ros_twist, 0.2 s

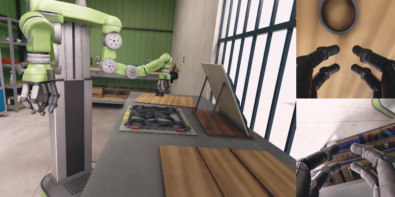R 522 -383 126, 0 0 -100, -47 88 0, 17, tips 18 -16 147, 18 17 147, -18 16 146, -18 -16 146. L 246 594 64, 1 -1 -100, 67 75 0, 20, tips 19 18 146, 18 -18 146, -18 -18 146, -18 18 146. Base. Camera 1175 -576 314, -67 71 -21, 72 69 7

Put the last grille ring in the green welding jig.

right_twist: {linear: {x: 0.000, y: 0.000, z: 0.000}, angular: {x: 0.00, y: 0.00, z: 0.00}}
right_gripper: {position: 0.017}
right_thumb: {thumb_x: 0.000, thumb_y: 0.000, thumb_z: 0.000}
right_index: {index_x: 0.000, index_y: 0.000, index_z: 0.000}
right_middle: {middle_x: 0.000, middle_y: 0.000, middle_z: 0.000}
right_ring: {ring_x: 0.000, ring_y: 0.000, ring_z: 0.000}
left_twist: {linear: {x: -0.154, y: 0.173, z: -0.012}, angular: {x: 0.00, y: 0.02, z: 0.41}}
left_gripper: {position: 0.020}
left_thumb: {thumb_x: 0.000, thumb_y: 0.000, thumb_z: 0.000}
left_index: {index_x: 0.000, index_y: 0.000, index_z: 0.000}
left_middle: {middle_x: 0.000, middle_y: 0.000, middle_z: 0.000}
left_ring: {ring_x: 0.000, ring_y: 0.000, ring_z: 0.000}
cmd_vel: {linear: {x: 0.000, y: 0.000}, angular: {z: 0.00}}
